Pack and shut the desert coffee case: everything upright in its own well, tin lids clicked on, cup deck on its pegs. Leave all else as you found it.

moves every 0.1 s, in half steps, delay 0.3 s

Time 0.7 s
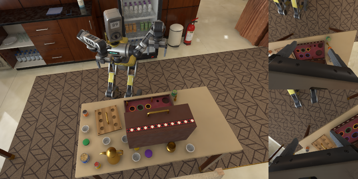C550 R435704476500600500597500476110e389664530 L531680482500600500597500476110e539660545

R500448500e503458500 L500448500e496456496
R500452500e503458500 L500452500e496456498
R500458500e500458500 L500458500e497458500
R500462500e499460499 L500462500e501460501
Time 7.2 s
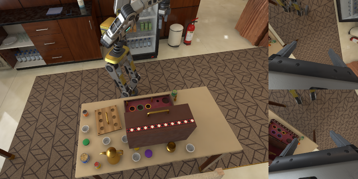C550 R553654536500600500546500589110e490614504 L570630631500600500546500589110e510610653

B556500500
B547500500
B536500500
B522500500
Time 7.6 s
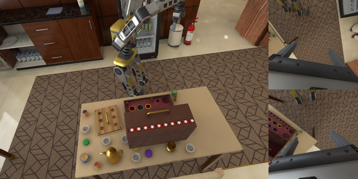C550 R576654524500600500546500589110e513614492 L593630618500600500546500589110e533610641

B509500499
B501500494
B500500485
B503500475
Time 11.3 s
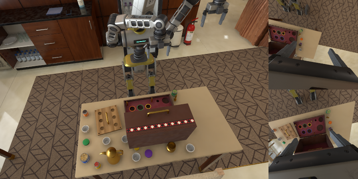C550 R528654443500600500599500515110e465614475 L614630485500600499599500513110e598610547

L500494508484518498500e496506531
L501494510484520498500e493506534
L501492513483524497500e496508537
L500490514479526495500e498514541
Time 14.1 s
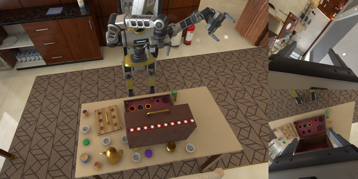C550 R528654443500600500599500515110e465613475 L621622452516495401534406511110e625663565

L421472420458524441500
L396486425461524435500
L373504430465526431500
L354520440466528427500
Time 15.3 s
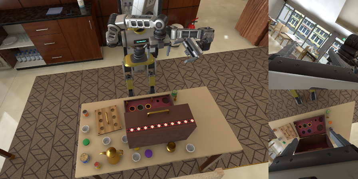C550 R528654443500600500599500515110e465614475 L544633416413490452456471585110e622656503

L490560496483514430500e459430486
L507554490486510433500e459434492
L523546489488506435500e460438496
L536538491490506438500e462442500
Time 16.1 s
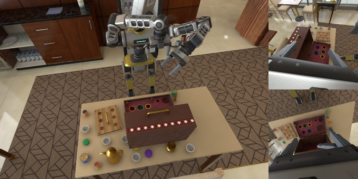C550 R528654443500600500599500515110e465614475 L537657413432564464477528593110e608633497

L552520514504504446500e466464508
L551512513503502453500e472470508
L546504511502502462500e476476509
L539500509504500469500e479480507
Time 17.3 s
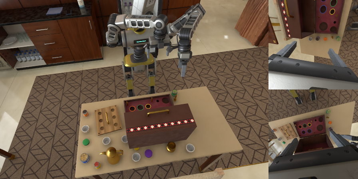C550 R528654443500600500599500515110e465614475 L561666418501595469511531595110e592616500

R500500500500500500460 L507510504501490504500e513508499
R500500500500500500460 L513516505503482506500e518516496
R501500499500500500460 L518524508504474507500e524522494
R499502493500504497471 L521532510505470509500e530524497
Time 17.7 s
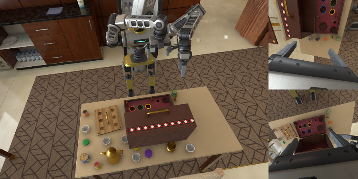C550 R528654443500600500599500515081e465614475 L561667419500595469508531595110e594617500

R498506486500510497500 L522534512505468511500e531526498
R494508470500518494500 L522534512505466511500e531528501
R493512457499526490500 L522534512504466513500e532530502
R491514447497532489500 L522536512504466513500e535530505
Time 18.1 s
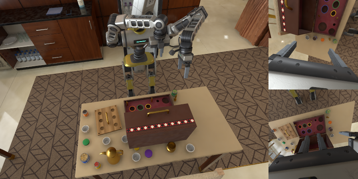C550 R528654442501600500599499513027e464614475 L565672421500596472488527595110e600622500

R492514445497534489500 L524534511503466511500e535534505
R493514443495536489500 L524534511501466513500e534534509
R492516442495536489500 L524536511500466514500e529528513
R492516442493536487500 L524536511498466513500e529528513
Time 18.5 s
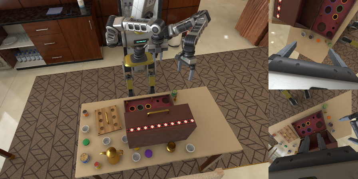C550 R526657432508600498599492493027e462616471 L570680423498597475462522590110e607629500

R492518445493536487500 L524534511500466511500e532534514
R493520446492534488500 L524534511498466513500
R493520446490534487500 L524534511498466513500
R493520446489534488500e486512486 L524534511495466513500
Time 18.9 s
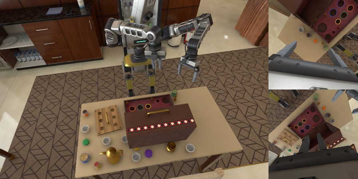C550 R525660421515599492594484470027e460618469 L575686425495596474441518578110e612633503

R493522446489534488500e488514484 L524536511495466513500e529536522
R493524446489534488500e489512486 L524536508494466511500e528538523
R494524448488534490500e489514486 L527536508494466511500
R493524449485534490500e490514487 L525534509493466510500e522532526
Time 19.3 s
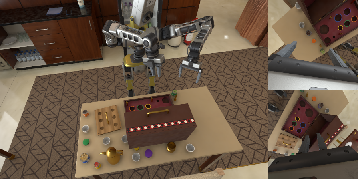C550 R523664410520596481581473448027e458619467 L580694428493595471421513560110e618639507

R494526450485532490500e493514487 L525534509491466511500e523538527
R493528452485532490500e497512489 L527534508491466511500e522536526
R493528452483532491500e500512489 L527534508491466508500
R494528453483532494500e507516487 L525534509490468507500
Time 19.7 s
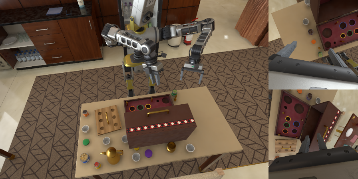C550 R521670397521591465561460431027e456623463 L586702430494593463406508534110e625649514

R495530455482534495500e512520486 L524532508490470507500e515536524
R495530455480534494500e512524486 L524528508491474505500
R494532456480532494500e513526485 L520524506493478504500
R493530457480530497500e519528485 L511514503494484503500
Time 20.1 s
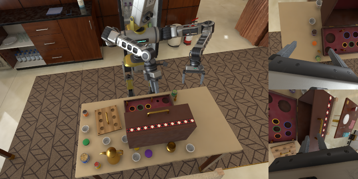C550 R520677386516585450540448424027e457627460 L591710432498590456400503510110e628656519

R494530462482530498500e526528487 L507510502499490501500
R495526469483526500500e523528489 L504506502500496500500
R496522476486520500500e519526491
R498514483490514498500e512522492
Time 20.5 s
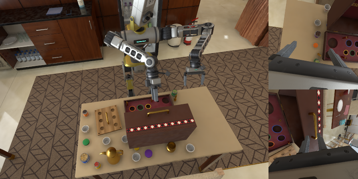C550 R519683377505577436520437425027e461633457 L595714433503587451400500495110e629659522

R499508490494508500500e507516493
R499504496
hold
hold
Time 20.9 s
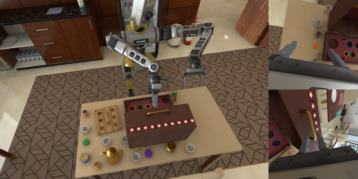C550 R518687373497571430510430429027e464637455 L595715433503587451400500494110e629659522

hold
hold
R499506493
R498514486
R499524476
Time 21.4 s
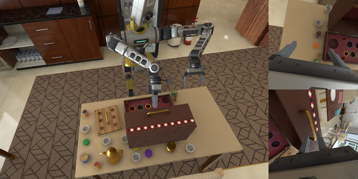C550 R518688372496570429510430430027e464638455 L595714433503587451400500494110e629659522

R499528470
R498528472
R499524476
R499518482e506528492
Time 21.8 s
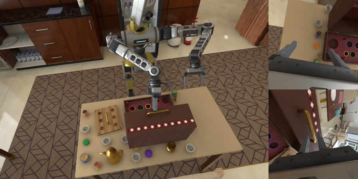C550 R518692367496571429510430429027e466643453 L595714433503587451400500494110e629659522

R500512489e500524492
R497506494
hold
hold
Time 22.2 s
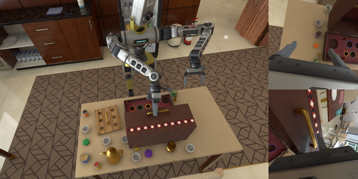C550 R518697363496571429510430429027e468649451 L595714433503587451400500494110e629659522

hold
hold
R500500500500500500480
hold
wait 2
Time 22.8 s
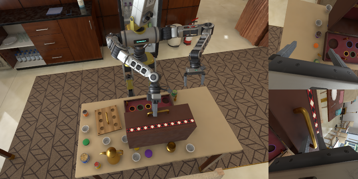C550 R517697363496570429510430430027e467649451 L595714433503587451400500494110e629659522

R501498501
R498496513
R498494530
R494490558501500501500
R491490583504500502500
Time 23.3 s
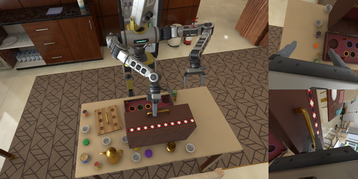C550 R517697363496570429509430430012e467649451 L595715433503587451400500494110e629659522

R488494600506500503500
R487502609507500502500
R487512609507500502500
R487520606507500502500
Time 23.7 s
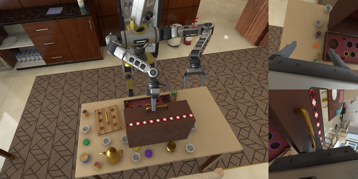C550 R516695376496571429509430429012e458638454 L595714433503587451400500494110e629659522

R489530604508500503500
R487538603e491476517
R489548599507500502500e500482514
R489554596507500502500
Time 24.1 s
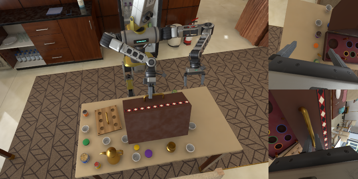C550 R513697399496573432509432427012e451629458 L595714433503587451400500494110e629659522

R489562590507500502500
R491566586507500502500
R492572579507500502500
R492578573506500500500
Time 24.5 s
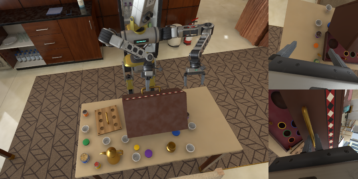C550 R510706420495575434510435425012e452627460 L595714433503587451400500494110e629659522

R493584568506500500500e546534484
R493586562507500502500e551542484
R494588555506500500500e550552483
R496588548506500500500e547560483
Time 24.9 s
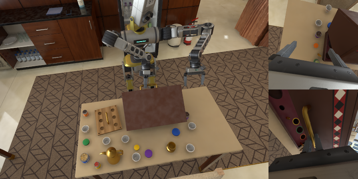C550 R507722437494577437510437423012e460632457 L595714433503587451400500494110e629659522

R498580535506500500500e534566481
R498568527e516574476
R498554518504500499500e503564480
R500542514e496554484
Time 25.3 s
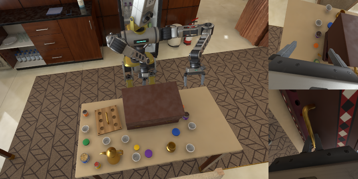C550 R506741448494579439511440421012e470645453 L595714433503587451400500494110e629659522

R500526508e490542487
R500516506e488532490
R501510504
R500508503
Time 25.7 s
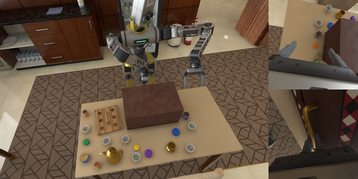C550 R506752451494580441512442420012e470658450 L595714433503587451400500494110e629659522

R501506501
R501506501
R500506503
R500506503503502500500
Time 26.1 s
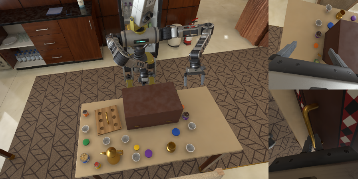C550 R506754452494581441511442419012e470661449 L595714433503587451400500494110e629659522

R501506501
R501504501
R501502501
hold
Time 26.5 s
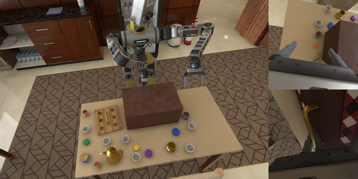C550 R505756452493581442511443419012e470662449 L595714433503587451400500494110e629659522

hold
R500500500500500500500
hold
hold
hold
R500500500500500500514
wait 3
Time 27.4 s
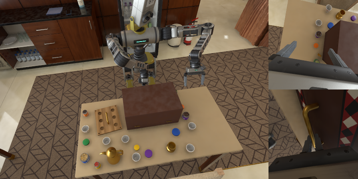C550 R505756452493581442511443419012e470662449 L595714433503587451400500494110e629659522

R500496503
R503488511
R501472521500502497500
R494448528503506497500
R481434526506514494500
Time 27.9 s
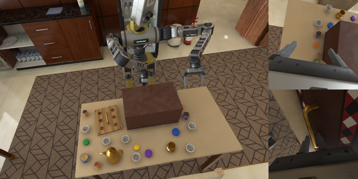C550 R505756453493581442511443419026e471661449 L595714433503587451400500494110e629659522

R462430512509524492500
R449434499510530490500
R445440489512534489500
R445444486512534489500
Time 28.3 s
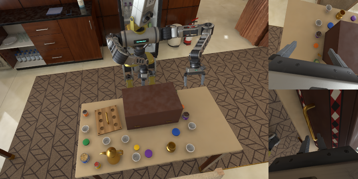C550 R503744458492583445503445417026e463653449 L595714433503587451400500494110e629659522

R445448483510534488500e396462513
R445452480510532485500e395468523
R444456476509532483500
R444460470506532483500
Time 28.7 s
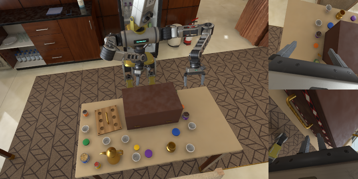C550 R491731456487588455478453415026e442644450 L595714433503587451400500494110e629659522

R444466465506532483500
R445474456505532482500
R445484448503530480500
R445492442502530479500
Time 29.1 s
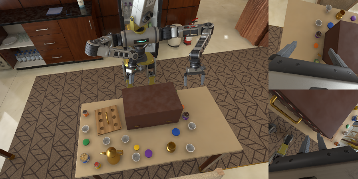C550 R479722450489592463452463420026e418642457 L595714433503587451400500494110e629659522

R445494436499530479500
R446496438498528477500
R445496439495528477500e444528548
R445494442495530477500
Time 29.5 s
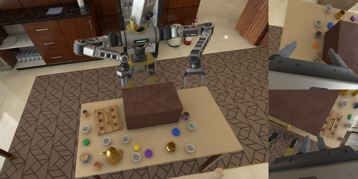C550 R467719438496595468430474433026e399648467 L595714433503587451400500494110e629659522

R445492442492530477500
R446492443491528479500
R448490445491528481500
R450490451489526483500
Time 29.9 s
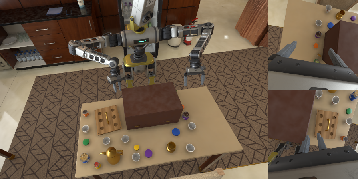C550 R455717425505594465414486451026e388655477 L595714433503587451400500494110e629659522

R459492459489522486500
R467494468493516490500
R477496478496510493500
R488496487496506496500
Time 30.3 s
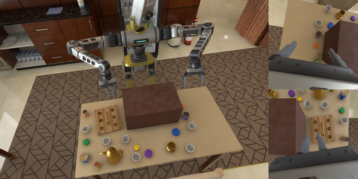C550 R446716415510590458405495468026e383659482 L595714433503587451400500494110e629659522

hold
hold
R500500500
hold
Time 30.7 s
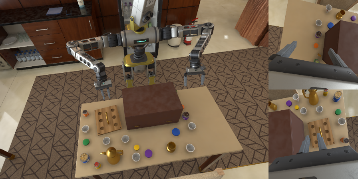C550 R440714410512587453403500476026e382661485 L595714433503587451400500494110e629659522

B502500500
B511500500
B525500500
B540500500
B551500501
